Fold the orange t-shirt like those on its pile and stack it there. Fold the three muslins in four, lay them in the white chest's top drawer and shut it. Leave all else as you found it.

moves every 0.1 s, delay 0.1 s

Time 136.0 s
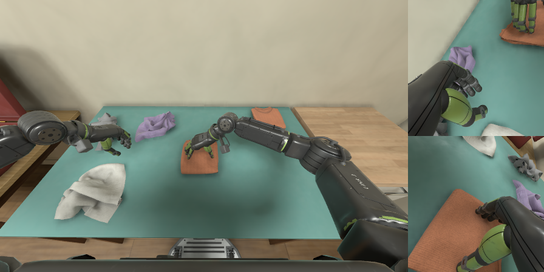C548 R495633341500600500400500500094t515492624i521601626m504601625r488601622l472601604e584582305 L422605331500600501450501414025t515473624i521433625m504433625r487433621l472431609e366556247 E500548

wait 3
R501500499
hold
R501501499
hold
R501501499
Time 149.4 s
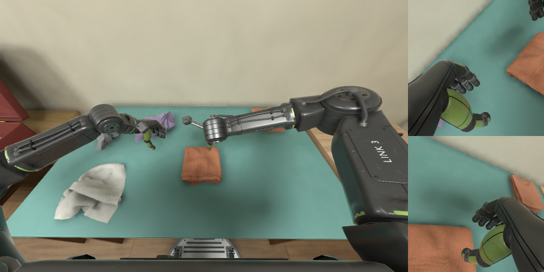C548 R509618350488599505537500593051t515514625i521580625m504580626r487580621l473583609e578548313 L452611346513599495463500407051t515486624i521421625m504420625r487420621l472418609e378571277 E500548

R507503507501483504500 L528509511499497497500
R506503507501483504500e520500491 L527509510499497497500e518509519
R505504506501483504500 L527510510499497497500e518509517
R504505506500483504500 L526511509500496497500e519510516
R504508506499483503500 L526515508500496497500e519514513
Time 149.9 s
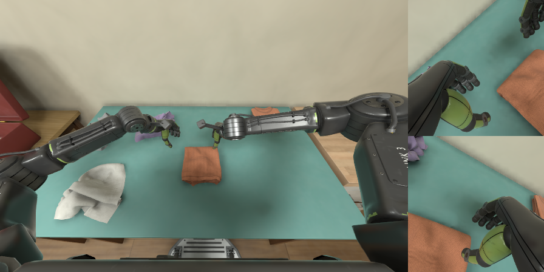C548 R512621354480598501504500600051t515514625i521580625m504580626r487580621l473583609e591549308 L467617353519598493468500405051t515486624i521420625m504420625r487420621l472418609e388577287 E500548

R503510505500483504500 L526519507499497497500e520517511
R502510504500486504500 L522518505499497497500e518514509
R502508503500490502500 L516513504500498498500
R500503501500495501500 L509506502500499499500
L503501500
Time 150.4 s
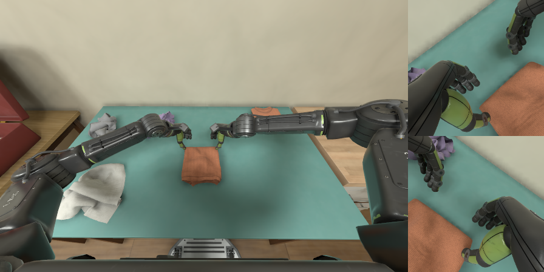C548 R513626357475597494476500597051t515514625i521580625m504580626r487580621l473583609e595551305 L480626357524597493473499404051t515486624i521420625m504420625r487420621l472418609e397584293 E500548

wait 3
L500499499
hold
R499499499
hold
hold
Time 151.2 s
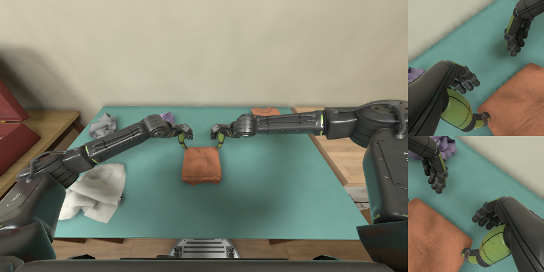C548 R513626357475597493475500597051t515514625i521580625m504580626r487580621l473583609e595551305 L480627357524597493474500403051t515486624i521420625m504420625r487420621l472418609e398585293 E500548

R499502499499499500500t500502500i500498500m500498500r500498500l500498500 L500501499t500498500i500502500m500502500r500502500l500502500
R498505499498498499500t500505500 L501504498499501501500t500495500m500501500
R498507499497498498500t500501500i500499500m500499500 L502507498497501501500t500499500i500501500
R497508498497499498500i500499500m500499500 L502509498496501502500t500499500m500501500
R497509498497499498500t500499500 L501510498496502502500t500501500
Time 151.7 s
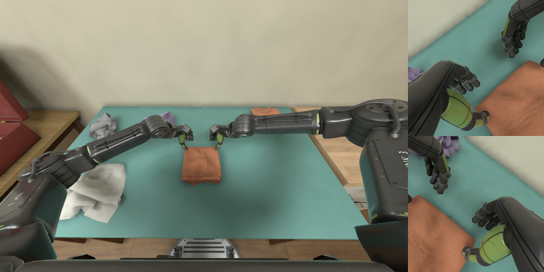C548 R512629357477597490473503596046t515517625i521578626m504578626r487579621l473581609e593551307 L481628357524597491473497404046t515483624i521422625m504422625r487421621l472420609e399585293 E500548

R497510498496498498500 L502509497496502502500
R497510499496498498500 L502510497496502503500
R497509499496498498500 L502509498497502503500
R498507499497498498500 L501507499498501502500
R498504498 L501504499498501501500
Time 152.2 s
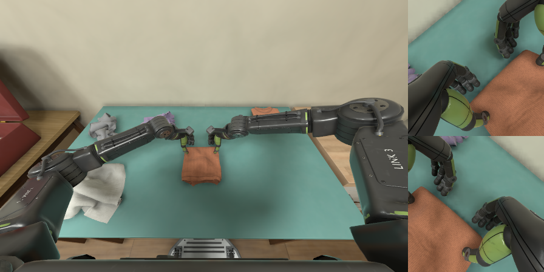C548 R510635356481597482470512595047t515516625i521578626m504578626r487579621l473581609e588552309 L481635355518597482470489405047t515484624i521422625m504422625r487421621l472420609e402586295 E500548

R499502498499500499500
hold
L500499498
hold
L500500499
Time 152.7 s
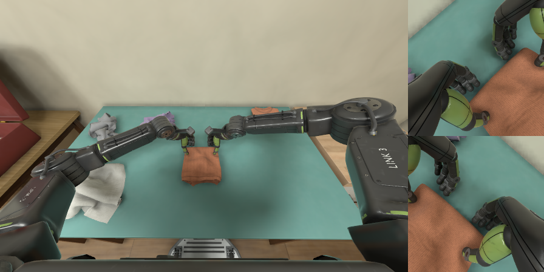C548 R510636356483596480469514594047t515516625i521578626m504578626r487579621l473581609e587552310 L482636355517597481469487406047t515484624i521422625m504422625r487421621l472420609e403586296 E500548

R500500499
L501501499
R500501499 L501501498
R500501498 L501501498
R500501498 L500501499
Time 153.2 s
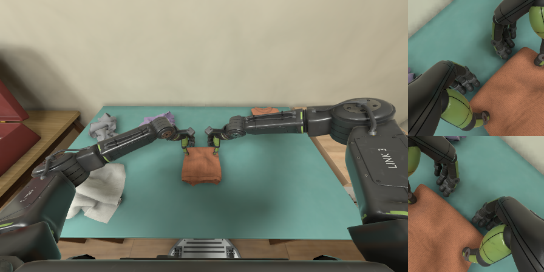C548 R510637356483596480469514594047t515516625i521578626m504578626r487579621l473581609e586553310 L482637355517597481469487406047t515484624i521422625m504422625r487421621l472420609e403587296 E500548

R500501499 L500501499
R500501499 L500502498m500499500
hold
R500501498t500500499 Lr501500501
hold
Lt499501500
R500502498m499501500r501500501 Lm501499500
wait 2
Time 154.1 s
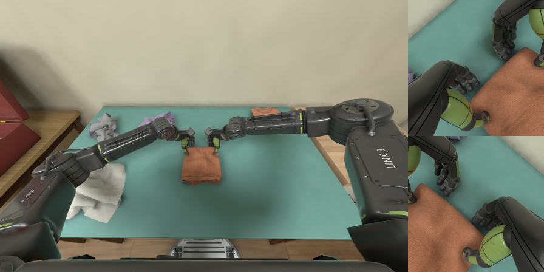C548 R510637356483597481469514594047t515516624i521578626m504577625r488578621l473581609e586553310 L482637355517597481469487406047t515484624i521422625m504422625r488422622l472420609e403587296 E500548

Rt500505501i500495500m500495500r500495500l500495500 Lt500495500i500505500m500505500r500505500l500505500
R500501497 L500501497
R501501496i500495500l500495500 L500501496t500495500i500505500l500505500
R501500496t500505500i500494500m500495500r500495500l500495500 L499500496t500496500i500505500m499505500r499505500l500505500
R501500496t500505500m500495500r500495500l500495500 L499500496t500496500i500505500r499505500l500505500
R501500496t500505500i500494500l500495500 L499500497t500496500i500505500m500505500r500505500l500505500
